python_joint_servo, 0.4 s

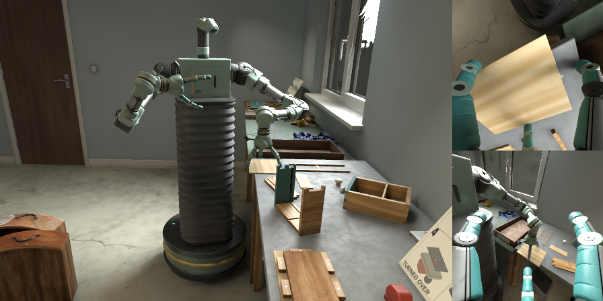R joints 49 31 -20 106 -84 97 -140, 416 -68 1200, -27 95 -13, 92 21 -34, 142, tips 0 -82 147, 71 41 147, -71 41 147. L joints 47 48 -66 119 99 -116 90, 393 236 828, 0 1 -100, -98 21 0, 142, tips 0 88 142, 76 -43 143, -81 -46 140. Torso joints 408. Base. Camera 1774 -242 1365, -93 20 -31, 21 98 1
right.servo_j([0.850, 0.545, -0.343, 1.849, -1.472, 1.696, -2.442])
right.gripper.move(0.142)
right.move_thumb(0.000, -0.082, 0.147)
right.move_index(0.071, 0.041, 0.147)
right.move_middle(-0.071, 0.041, 0.147)
left.servo_j([0.814, 0.841, -1.148, 2.068, 1.736, -2.023, 1.565])
left.gripper.move(0.142)
left.move_thumb(0.000, 0.088, 0.142)
left.move_index(0.076, -0.043, 0.143)
left.move_middle(-0.081, -0.046, 0.140)
torso.move(0.408)
base.move(0.000, 0.000, 0.000)

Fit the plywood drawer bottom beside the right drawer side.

left.servo_j([0.828, 0.809, -1.176, 2.085, 1.736, -2.037, 1.635])
left.move_index(0.074, -0.043, 0.144)
left.move_middle(-0.077, -0.045, 0.142)
